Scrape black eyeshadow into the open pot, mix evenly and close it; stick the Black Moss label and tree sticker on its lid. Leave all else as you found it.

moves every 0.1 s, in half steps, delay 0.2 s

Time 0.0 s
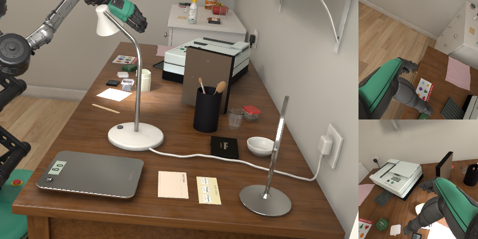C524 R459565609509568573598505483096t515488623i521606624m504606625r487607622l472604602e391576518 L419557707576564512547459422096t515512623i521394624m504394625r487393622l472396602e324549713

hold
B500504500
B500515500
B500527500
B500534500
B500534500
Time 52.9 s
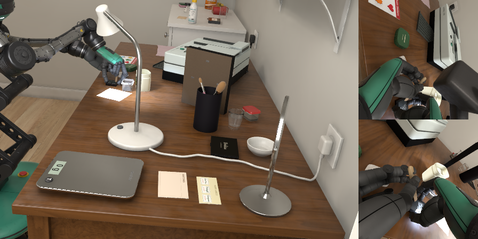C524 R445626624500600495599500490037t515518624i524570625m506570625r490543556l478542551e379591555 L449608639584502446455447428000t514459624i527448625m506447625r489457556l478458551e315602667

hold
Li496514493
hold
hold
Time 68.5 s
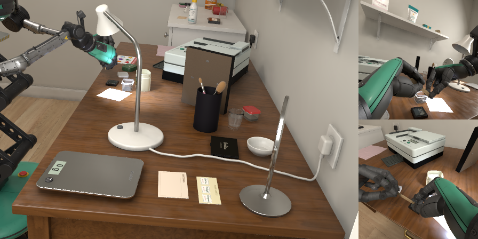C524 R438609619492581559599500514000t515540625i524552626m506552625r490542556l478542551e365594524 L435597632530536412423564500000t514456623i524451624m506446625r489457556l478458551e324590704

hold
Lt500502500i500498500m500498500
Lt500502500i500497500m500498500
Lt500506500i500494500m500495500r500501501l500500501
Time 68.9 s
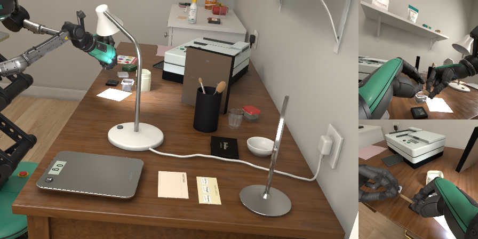C524 R438609619492581559599500514000t515540625i524552626m506552625r490542556l478542551e365594524 L435597632530536412423564500000t513457624i524450624m506444626r489457556l478458551e324590704

Lt501513500i501489500m500491499r500502504l501502503
Li500490501m500494500r500501503l500501503
Lt501507501i500493501r500501506l501502505
Li500497501l500500503
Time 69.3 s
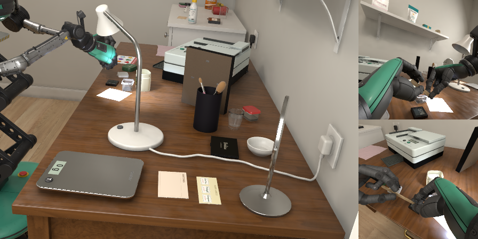C524 R438609619492581559599500514000t515540625i524552626m506553625r490542556l478542551e365594524 L435597632530536412423564500012t514466624i524441624m506437625r490458558l478460553e324590704

Lr500500502l500500503
Lt501500500i500499500r500500502l500500502
Lr500500502
Ll501500501
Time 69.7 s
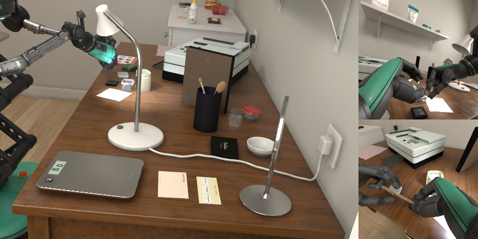C524 R438609619492581559599500514000t515540625i524552626m506553625r490542556l478542551e365594524 L435597632530536412423564500019t514471625i524436626m506436626r490459563l478460557e324590704

Lr500500502l501500501
hold
L500496504r500501501
L497484521
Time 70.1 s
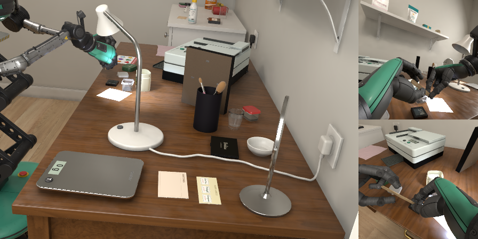C524 R438609619492581559599500514000t515540625i524552626m506553625r490542556l478542551e365594524 L435597632530536412423564500020t515471624i524436625m506436626r490459565l479460559e324590704

L492472537t500499500m500501500
L493468535496502502500t500494499i500502500m500503499
R498498499502500501500 L498474524490502506500t500499500i499500500m500501500
R498498496511500502500 L500486512480504511500i500501500
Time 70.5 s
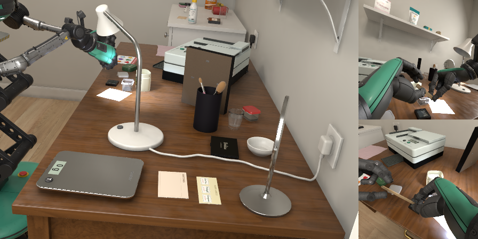C524 R438609619492581559599500514000t515540625i524552626m506553625r490542556l478542551e365594524 L434593638530536411423564500019t515470624i524436625m506436626r490460566l479460559e323587707

R499496495520500502500t502514495m500495498r500501500 L502496501473506519500
R498494492523500504500 L503498495470506520500
R498496492525500505500 L504498493470504520500
R498496492526500503500 L504500493470504520500
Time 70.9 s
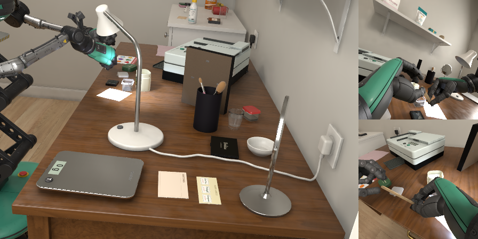C524 R438609619491576565599500514000t515540625i524552626m506553625r490543556l478542551e362595523 L434591640524526407418556494017t515469624i524437625m506437626r490460566l479460559e323585709

R497496494524500502500 L502500492470506520500e505512484
R496494495524500502500 L502498492470506520500
R496496495526498503500 L502500492470504520500
R497498494525498505500 L502502489470504520500
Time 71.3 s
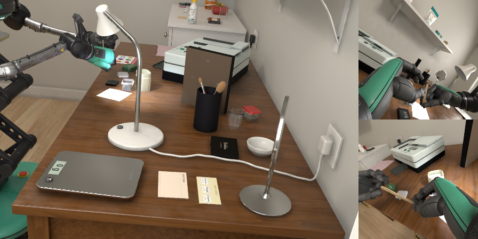C524 R437607617489561579599500514000t515540625i524552626m506553626r490543556l478542551e357595520 L434589638517505402409539486017t515469624i524437625m506437626r490460566l479460559e325588706

R500496493523500504500 L503502488470506520500
R499496495524500502500 L504500486473506519500
R496498495523500504500 L502502485476504518500
R498498496514500504500 L502504480477504517500
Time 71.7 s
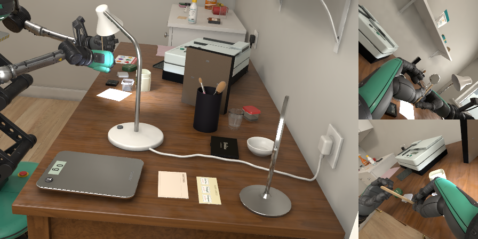C524 R437606617487547587599500515000t515540625i524552626m506553626r490543556l478542551e354594517 L435589636514487402404523484017t515469624i524437625m506437626r490460566l479460559e326590703

L503504479478504515500
L503504479479504513500
L502504480481504512500
L500502488491502508500
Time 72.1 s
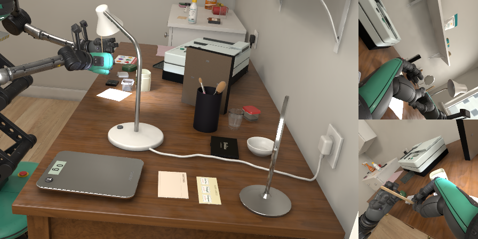C524 R436605616487537592599500514000t515540625i524552626m506553626r490543556l478542551e353594515 L435589631513470406401506485017t515469624i524437625m506437626r490460566l479460559e327592700

L500500496
L500500500
hold
hold
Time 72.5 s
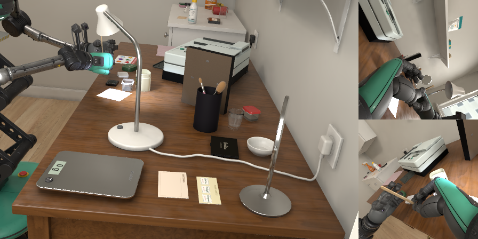C524 R436605616487537592599500514000t515540625i524552626m506553626r490543556l478542551e353594515 L435589629513464408401500486017t515469624i524437625m506437626r490460566l479460559e327594699

hold
hold
hold
hold
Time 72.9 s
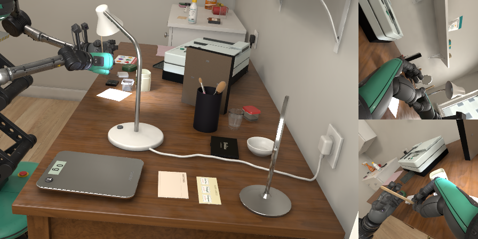C524 R436605616487537592599500514000t515540625i524552626m506553626r490543556l478542551e353594515 L436589629513465407401500486017t515469624i524437625m506437626r490460566l479460559e327594699

hold
hold
hold
Rt503514495m499494497 L490498494501492494500t500499500m500501500
